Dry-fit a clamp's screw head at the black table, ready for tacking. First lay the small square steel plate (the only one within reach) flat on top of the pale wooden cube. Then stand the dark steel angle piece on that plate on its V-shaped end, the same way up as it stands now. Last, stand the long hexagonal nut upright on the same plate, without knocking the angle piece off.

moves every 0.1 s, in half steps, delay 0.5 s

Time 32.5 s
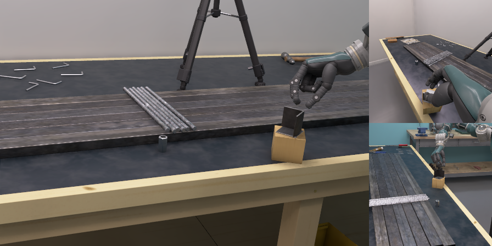C522 R575587529461584461419489558015t515532625i523561626m506562625r490540565l479539560e691527519

Rt501463498i495536497m500488459
Rt501472496i495524495m501494468
Ri494511496m501499484
Rt500494498m501499494
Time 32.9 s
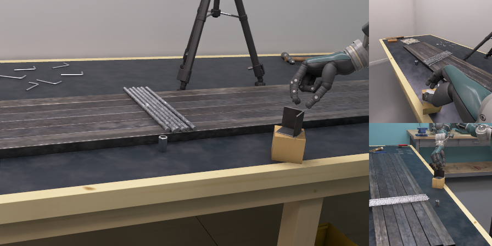C522 R575587529461584461419489558018t515530625i523565627m506560624r490540566l479539560e691527519

Rm500501495
R494500495t499502501i499497501
R475502493502498497500t499508501i499492500
R452504490508496496500t500514501i500489500
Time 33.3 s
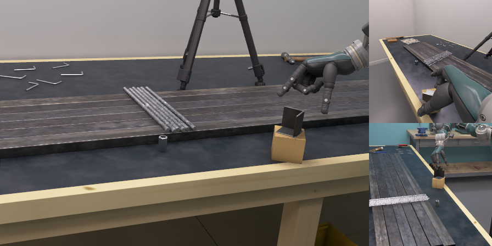C522 R575587529461584461419489558066t516491624i518602625m506543580r490540566l479539560e691527519

R432508486519492492500i500490500
R422508486527488488500t500509501i500490500
R422510486534488486500t500504499i500488500
R423512487536488487500t500503498i500490500
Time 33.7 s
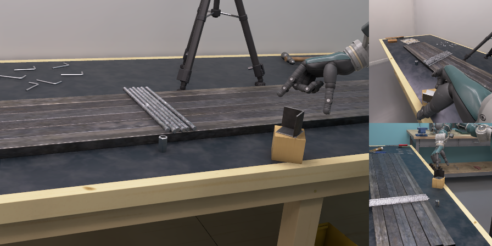C522 R574587529461584462419489557069t515489623i515600625m506544575r490540566l479539560e691527520

R426514484537486486500t500507499i500489500
R426514484535486485500t500510500i500489500
R427516485535486485500t500511500i500494500
R427520485536486487500t500511500i500495500
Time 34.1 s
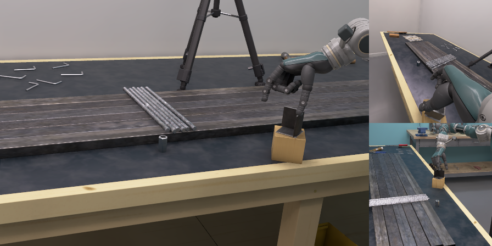C522 R561589528469591471414487550047t515503626i515586626m506544574r490540566l479539560e681537529

R427520485536486487500t500510500
R428522484534486486500t500499500i500496500
R428522484535486485500t501505499i501490498m500500499r500500499l500501499e395522503
R430524485537486486500t500503500i500499500m500500501r500500501l500501500
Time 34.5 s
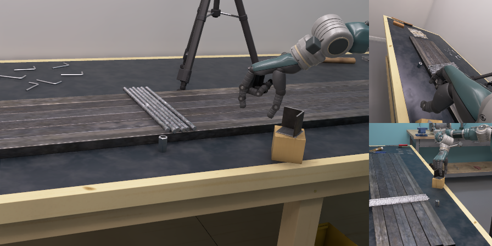C522 R546592526481598492409485538032t515511625i515573626m506544574r490540566l479539560e661553539

R430524485536486487500t500506499i500497499m501500500r499500500
R430526485534486486500t500511498i501492498m500500498r500500498l500500498
R430526485534486486500t499501500i499503500m500500501r499500500l500499500
R430524485536486487500i499505501m500500501r500500501
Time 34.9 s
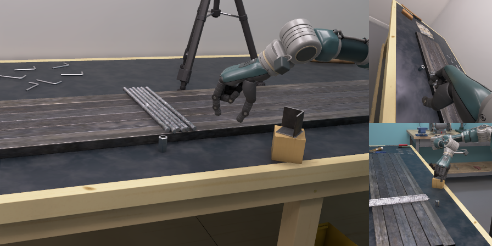C522 R531597525490599514404487525023t515519625i515569626m506544574r490540566l479539560e638562542

R430526485533488488500t500496501l500500501
R432524486530488488500
R440522488522490492500
R451516491514494496500
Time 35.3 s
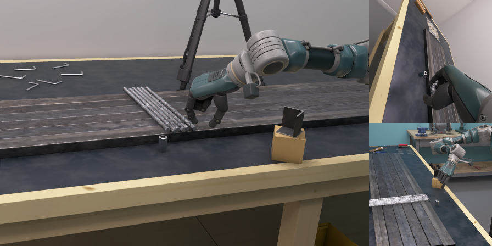C522 R517602523497593537401492513010t515527623i516562624m506544573r490540565l479540559e618565541

R468510495
R481506495
hold
hold
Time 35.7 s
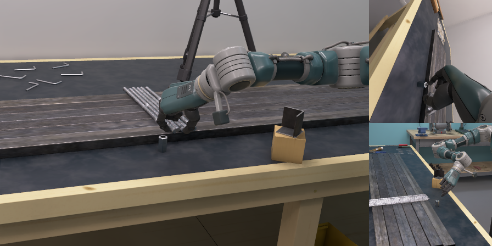C522 R503607521501583556400500503017t515524624i515569626m507544575r490540566l478539559e600567535

hold
hold
hold
R501498498
